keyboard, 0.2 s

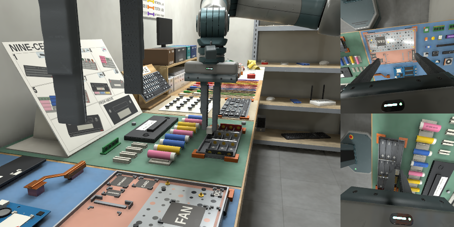R 103 232 742, 0 100 0, -95 0 32, 14. L -68 63 317, 0 100 0, -28 0 -96, 128. Base. Camera 277, 0 26 97, 100 1 0

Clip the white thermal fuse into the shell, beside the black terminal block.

R> d1 f5 q1 x6
